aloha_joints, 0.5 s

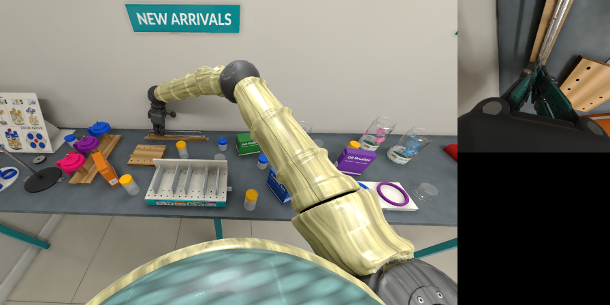R joints 101 -2 48 54 -44 -53 -35, 950 155 48, 8 24 -97, -95 30 -1, 4. Torso joints 653. Base. Camera 128 -21 682, 66 -18 -73, -26 -96 0
[1.760, -0.030, 0.836, 0.934, -0.773, -0.919, -0.605, 0.03, 0.653, 0.000, 0.000, 0.000]

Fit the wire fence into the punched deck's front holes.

[1.894, 0.020, 0.848, 1.109, -0.769, -0.924, -0.530, 0.00, 0.653, 0.000, 0.000, 0.000]
